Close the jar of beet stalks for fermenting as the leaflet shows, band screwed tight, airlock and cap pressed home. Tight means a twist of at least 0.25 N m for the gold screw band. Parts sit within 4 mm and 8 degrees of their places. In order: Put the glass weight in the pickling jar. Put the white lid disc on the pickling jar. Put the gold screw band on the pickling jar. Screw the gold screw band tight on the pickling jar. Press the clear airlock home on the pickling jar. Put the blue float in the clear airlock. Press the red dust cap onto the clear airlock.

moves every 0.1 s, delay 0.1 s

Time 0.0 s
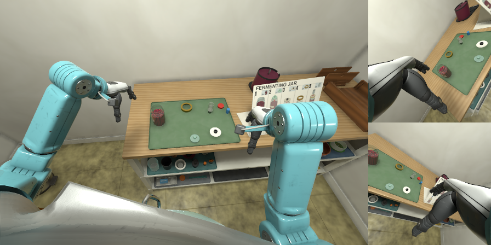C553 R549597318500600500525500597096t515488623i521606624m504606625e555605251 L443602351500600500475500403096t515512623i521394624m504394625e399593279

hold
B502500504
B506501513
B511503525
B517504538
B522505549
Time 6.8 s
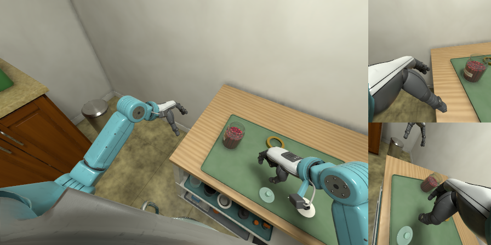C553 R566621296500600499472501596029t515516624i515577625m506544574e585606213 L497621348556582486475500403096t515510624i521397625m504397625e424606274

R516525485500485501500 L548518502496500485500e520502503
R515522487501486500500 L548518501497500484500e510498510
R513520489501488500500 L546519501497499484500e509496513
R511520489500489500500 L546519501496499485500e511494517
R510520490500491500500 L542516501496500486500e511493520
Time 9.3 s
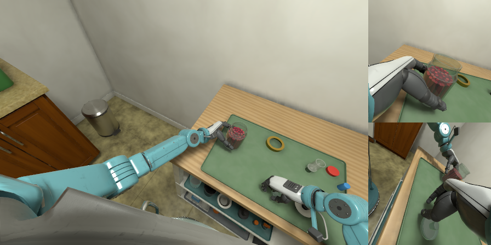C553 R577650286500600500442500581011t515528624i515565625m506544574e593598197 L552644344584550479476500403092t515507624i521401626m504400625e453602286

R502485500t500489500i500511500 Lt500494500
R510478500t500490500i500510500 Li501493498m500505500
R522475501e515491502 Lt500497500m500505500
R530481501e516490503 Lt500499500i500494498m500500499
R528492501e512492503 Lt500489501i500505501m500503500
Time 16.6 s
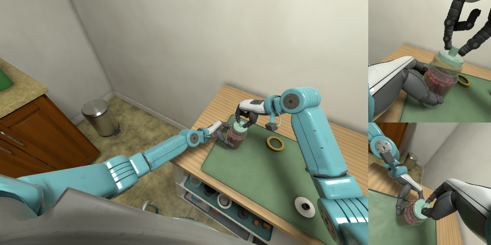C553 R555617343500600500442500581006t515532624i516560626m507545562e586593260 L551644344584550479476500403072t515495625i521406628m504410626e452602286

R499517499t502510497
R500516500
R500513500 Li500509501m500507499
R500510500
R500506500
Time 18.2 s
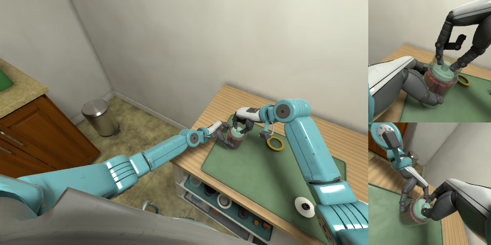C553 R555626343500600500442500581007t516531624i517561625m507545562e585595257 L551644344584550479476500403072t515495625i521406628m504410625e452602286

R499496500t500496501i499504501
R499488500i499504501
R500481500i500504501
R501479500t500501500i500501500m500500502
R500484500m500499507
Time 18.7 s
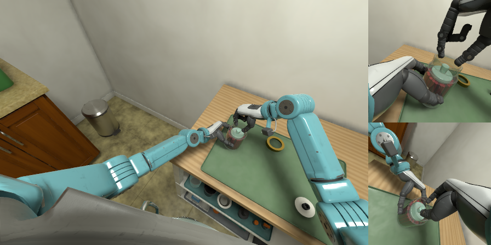C553 R555621343500600500442500581013t516527625i516565626m507545562e585594258 L552644344584550479476500403072t515495625i521406628m504410625e452602286

R500492500i500499499m500499505
Rm500497505
Rt499501500m500500505
Ri499500500m500500505
R501499499t499497500i499504500
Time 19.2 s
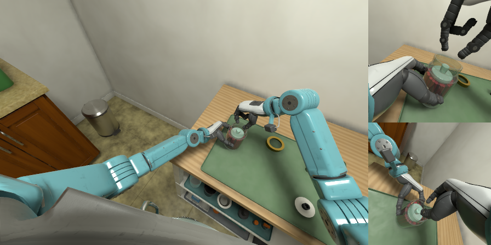C553 R555618343500600500442500581009t515529624i516564625m507543571e586593260 L552644344584550479476500403072t515495625i521406628m504410625e452602286

R505491494t500491500i500509500m499500502
R511485487t500486500i500514500
R521490474t500488500m500500501
R528501463
R533511458e521510458
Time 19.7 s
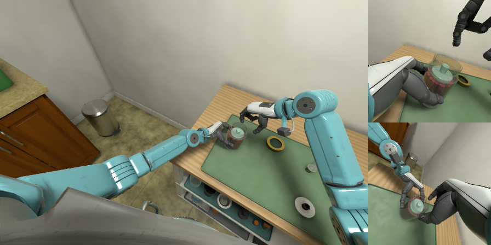C553 R561614335500600500442500581030t515516625i515578625m506543574e591593255 L552644344584550479476500403072t515495625i521406628m504410625e453602285

R533516458i500501500
R533518459
R533518459 Lt500473498
R533519458
R533519458
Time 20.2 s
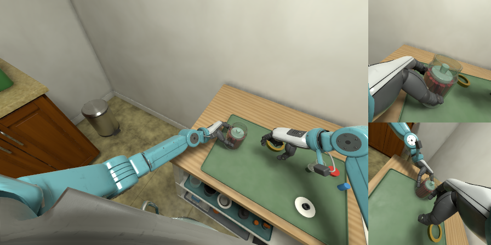C553 R578622314500600500442499581032t515514625i515580625m506543574e601596231 L552644344584550479476500403072t515495625i521406628m504410625e452602285

R533519459
R533519459e506491455
R533519459e502490458
R532519459e501488460
R532520460e499488464
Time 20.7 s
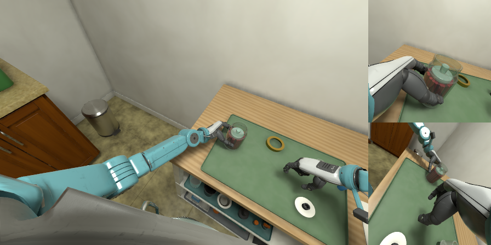C553 R597633290499600500442499581032t515514625i515580625m506543574e606590201 L552644344584550479476500403072t515495625i521406628m504410625e452602286

R531521462e497490469
R525520469e496494478
R518518477
R509512488
hold
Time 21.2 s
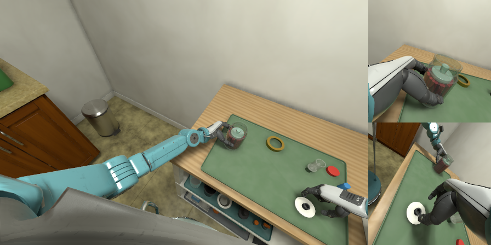C553 R608642276499600500442499581032t515514625i515580625m506543574e604587191 L552643344584550479476500403072t515495625i521406628m504410625e452602285

R500501500
hold
hold
R500507501t500505500i500495500
R500515501i500490500
R500519501t500505500i500495500
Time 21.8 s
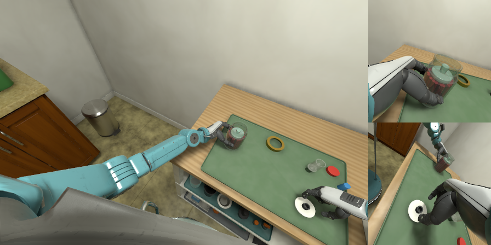C553 R609643276500600500442500581031t515515625i515579625m506543574e604587191 L552643344584550479476500403072t515495625i521406628m504410625e452602285

R500518501t500505500i500495500
R500514501t500504500i500497500
R500510500t500504500
R500505500t500504499i500496499
Rt501511498i501489498m500500498
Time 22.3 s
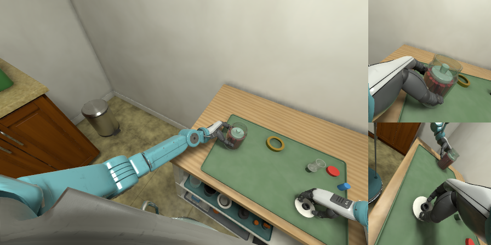C553 R609651276500600500442500581019t515522625i515570625m507543574e602590193 L552643344584550479476500403072t515495625i521406628m504410625e452602285

Rt500502500i500498500m499500500
Rt500506499i500495499m500500499
Rt499495501i499506501m500500501
Rt500502501i500499501
Rt500502501
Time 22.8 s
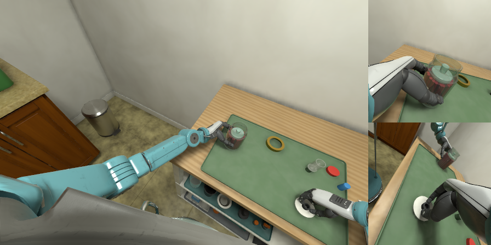C553 R609652276500600500442500581010t515528624i515565624m506543573e602590193 L552643344584550479476500403072t515495625i521406628m504410625e452602285

Rt500505500i500496500
Rt500506500i500495500
Rt500501500i500499500
Rt500505499i500495499
Rt501509497i501492497m500500497
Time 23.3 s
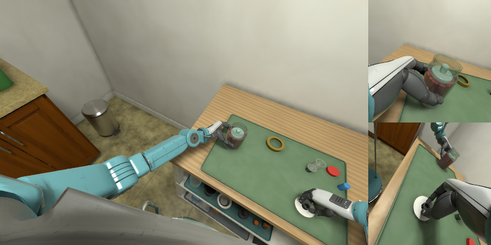C553 R609652276500600500442500581008t515530625i515564626m506543574e602590193 L552643344584550479476500403072t515495625i521406628m504410625e452602285

Rt501511496i502489496 Lt500472498m501508500
Ri502490497m500500497
Rt501511497i502490497m500500497
Rm500500497 Lt500469497i500510501m500509499
Ri501490497m500500497 Lt501467496i500511501
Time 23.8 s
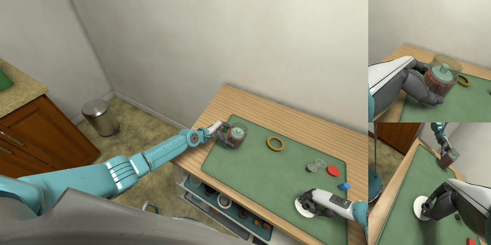C553 R609652276500600500442500581006t515531624i516562625m507543570e602590193 L552644344584550479476499403072t515495625i521407628m504410626e452602285

Li500512501m500510499
R500498500m500500497 Li500512501
R500488500 Li500512501
R499475502
R493462508500501500500m500501498
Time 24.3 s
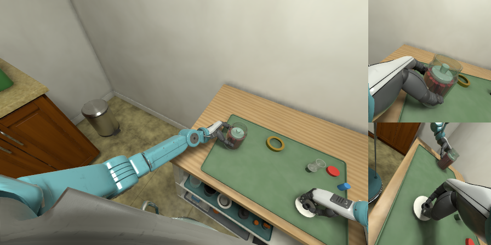C553 R609650276500600500442500581006t515531624i516562625m507543566e602590192 L552643344584550479476499403071t515495625i521407628m504410626e452602285

R487456516499502500500
R480459525499503500500 Lt501469496i500510501m500509499
R475467533500503500500t502511497m500501498e507505525
R470474538501503500500e503510533
R468479540500503500500e500512539 Lt501471497i500509501m500508499
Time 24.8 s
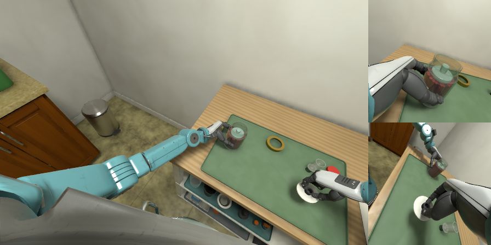C553 R601630286500600499445501584007t515532624i516562625m507545564e607587198 L552644344584550479476500403071t515495625i521406628m504410626e452602285

R467483541500503501500 Lt501472497
R467484542 Lt501473498i500508501
R467484542501502500500 Lt500474498i501507501
R467484542501503500500 Lm500507500
R466484542
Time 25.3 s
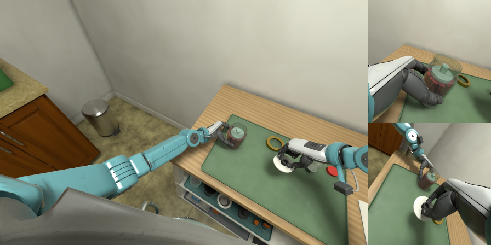C553 R584621308500600499449501586007t515531624i516562625m507545562e606593221 L552644344584550479476500403072t515495625i521406628m504410626e452602286

R466485542500502500500
R467485542500503500500
R467486542501503500500e474500547 Lt501473498
R467490541501503501500
R468496539501503501500
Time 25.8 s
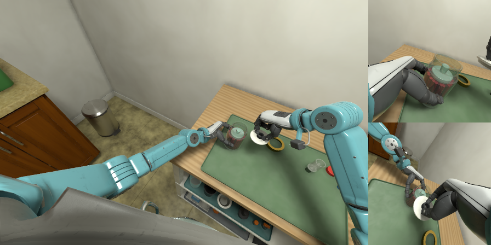C553 R566613330500600499453501588007t515531624i516562625m507545562e595594247 L552644344584550479476499403072t515495625i521406628m504410626e452602285

R476507530501502500500
R485516518501502500500
R494513507
R498505502 Lt501472498i500508501m500508499
hold
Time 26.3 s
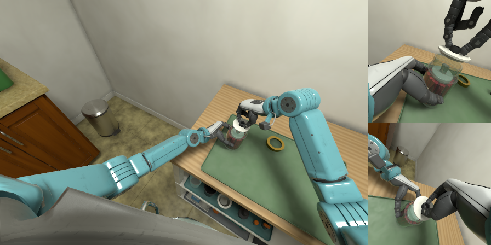C553 R555616343500600500457500590007t515531624i516562625m507545562e586594259 L552644344584550479476499403072t515495625i521406628m504410626e452602285

hold
Lt501470497i500509501
Lt501468496i500511501m500509499
Lt502467496
R501500500 Li500511501
Lt502468496
R501500500
Lt501470497i500509501
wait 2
R500506499
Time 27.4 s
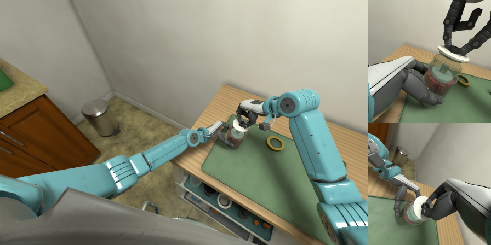C553 R555616343499600500457500590007t515531624i516562625m507545562e586594258 L552644344584550479476500403072t515495625i521406628m504410626e452602285

R500511499
R500512499
R500508500
R500505500
hold
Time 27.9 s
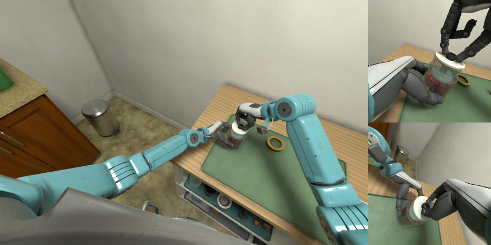C553 R555620343499600500457500590007t515532624i516562625m507545562e585595257 L552644344584550479476500403072t515495625i521406628m504410626e452602285

hold
Rt502508498i501492498
Rt500503499i500497499
Rt500499500i500501500
Rt500499500i500501500
Rt500498500i500502500
Rt500498500i500502500
Ri500502500
Rt500498500
R501500500t501498500i500502500
R500494500
R500487500t501498500
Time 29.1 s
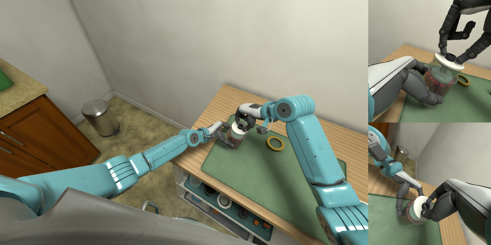C553 R555620343500600500457500590012t515528624i516566625m507545562e585595257 L552644344584550479476500403072t515495625i521406628m504410626e452602286

R500483501t500499500i500499500m500499504
R501484501i500499500m500499506
R500490500i500500501m500500506
R500496500i500501500m500500503
Rm500498504
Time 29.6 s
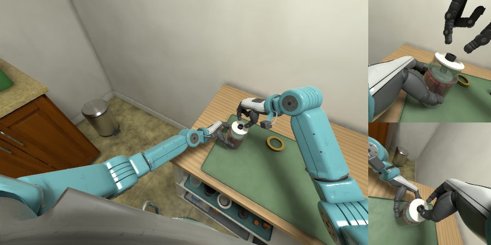C553 R555614343500600500457500590013t515527624i516567626m507544568e586593259 L552644344584550479476500403072t515495625i521406628m504410626e452602285

Rm500498504
Rm499500505
Rt500499501i500502501
Rt499491502i500511502m499501510
Rt499477502i502524502m499513534
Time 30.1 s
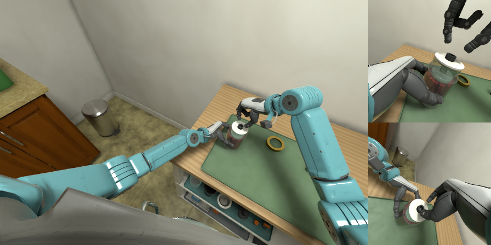C553 R555614343499600500457500590015t515526625i516569626m506543574e586593259 L552644344584550479476500403072t515495625i521406628m504410626e452602285

Rt500468499i506531499m499542548
Rt501470497i507526497m499555540
Ri506515497m501547518
Rm502527502
hold
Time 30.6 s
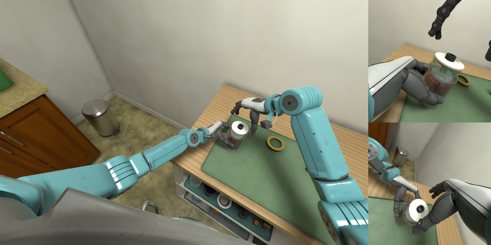C553 R555614343499600500457500590096t515489623i523605625m505598627e586593259 L552644344584550479476500403072t515495625i521406628m504410626e452602285

Rm501505499
R505500502t500501500m500500499
R513501507t500507502i500496501m500496500
R524506513t500502501i500497501m500498500
R533514519
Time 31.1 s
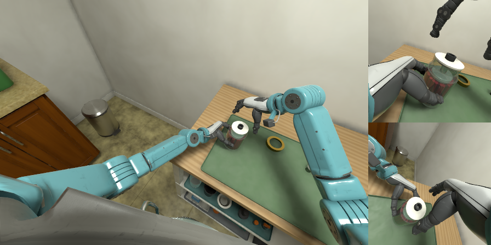C553 R559614345500600500456500590096t516491624i524603625m506603625e587592260 L552644344584550479476500403072t515495625i521406628m504410626e452602286

R539521520
R541524517
R543525511
R544526504
R543526495
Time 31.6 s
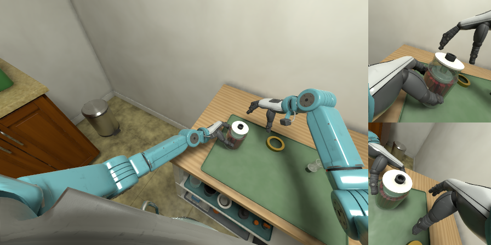C553 R580625353499600500456500590096t516490624i524603625m506603625e591588262 L552644344584550479476500403072t515495625i521406628m504410626e452602285

R542526486
R539526480500500499500
R538526478
R532524480
R523522485
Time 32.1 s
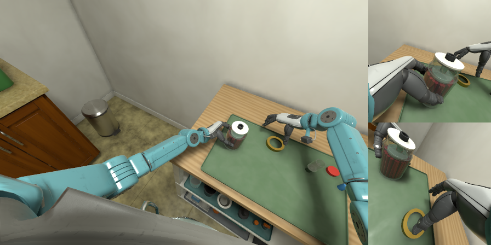C553 R601639345500600500456500590096t516490624i524603625m506603625e597588256 L551644344584550479476500403072t515495625i521406628m504410626e452602286

R514517491
R506508496
hold
hold
hold
hold
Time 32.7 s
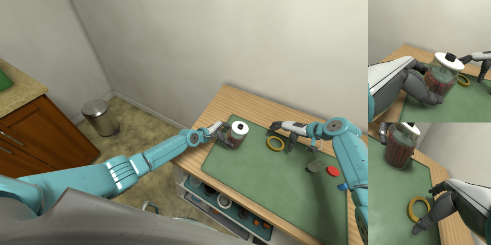C553 R606645341500600500456500590096t516490624i524603625m506603625e599589253 L552644344584550479476500403072t515495625i521406628m504410626e452602285

hold
R499500501
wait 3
R500507500t500506501i500495500m500495500 Lt502470497i501508501m499508499
R500515500
R500519501i500496500m500495500
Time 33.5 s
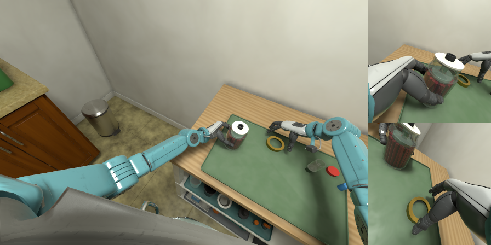C553 R605646342500600500456500590095t516491624i524601626m506602625e599589254 L552644344584550479476500403072t515495625i521406628m504410626e452602286

R500517500
R500514500
R500511500
R500506500t499498499
Rt499503500i500497500m500496500
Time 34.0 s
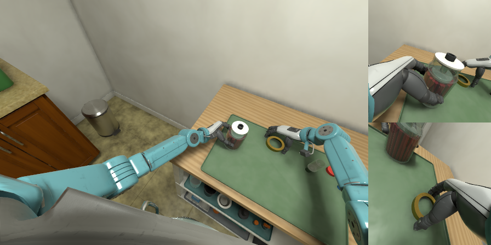C553 R605654342500600500456500590085t516497625i524597626m506597625e596589256 L552644344584550479476500403072t515495625i521406628m504410626e452602285

Rt500500499i500499500m500499500
Rt500504500i500498500m500498500
Rt500499500i500502500m500502500
Rt500504500i500496500m500495500
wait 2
Rt500503500i500496500m500495500
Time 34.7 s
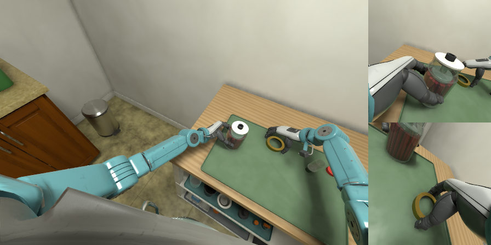C553 R605654342500600500456500590076t515501625i523592626m506592625e596589256 L552644344584550479476500403072t515495625i521406628m504410626e452602285

Rt500504500i500496500m500495500
Rt500499500i500496500m501500500
Rt500503500i501500500m500499500
Rt500511500i500497500m500495499
Rt501519500i499494500m499492499
Rt501519500i499492500m500491499
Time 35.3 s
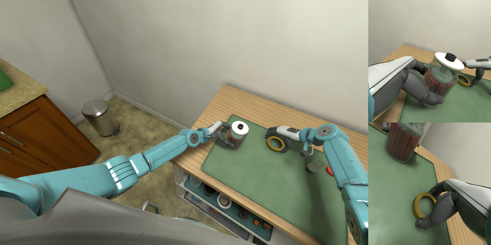C553 R605654342500600500456500590071t515503624i524589625m507589625e596589256 L552644344584550479476500403072t515495625i521406628m504410626e452602285

Rt501520499i499490500m500489499
hold
Rt500519499
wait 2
R500488500500497500500
R500475500500493500500
R498464501500488500500
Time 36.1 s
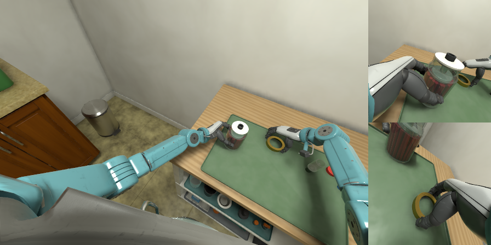C553 R605653342500600500455500589070t515504624i524589625m506589625e596589256 L552644344584550479476500403072t515495625i521406628m504410626e452602285

R495460501500484500500
R492460501500481500500
R488463500500481501500
R483465500499481501500
R478467501499481500500
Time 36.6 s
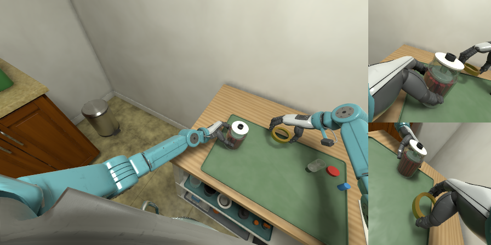C553 R602633342500600500432500573070t515504624i524589625m506589625e601583259 L552644344584550479476500403072t515495625i521406628m504410626e452602285

R472471501500481500500
R467474501500482501500
R462478501500482501500
R458481502499481500500
R457483501499481500500
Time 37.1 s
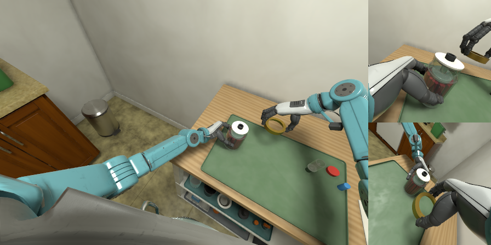C553 R587618342500600500411500546070t515504624i524589625m506589625e599579265 L552644344584550479476500403072t515495625i521406628m504410626e452602286

R458485501500481501500
R461488501500481501500
R464491501500482500500
R469496501500483500500
R473500501500484501500 Li499508501m501508499
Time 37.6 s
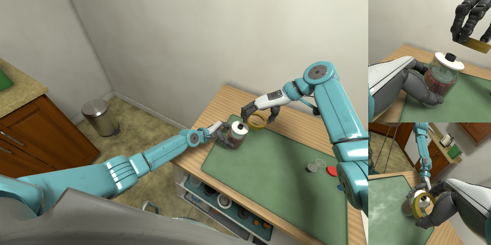C553 R565611343500600500401500513070t515504624i524589625m506589625e591575274 L552644344584550479476500403072t515495625i521406628m504410626e452602285

R478509500499486501500
R483515500500488500500
R491512500500493500500
hold
hold
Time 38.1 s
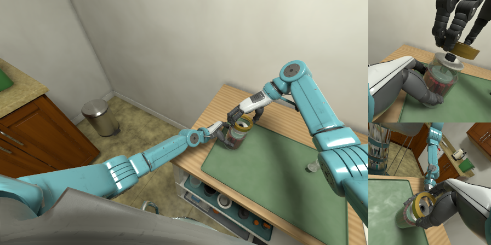C553 R555615343500600499400500490070t515504624i524589625m506589625e583573280 L552644344584550479476500403072t515495625i520406628m504410626e452602285

hold
R501506500
R502511500
R501513500
R500512500
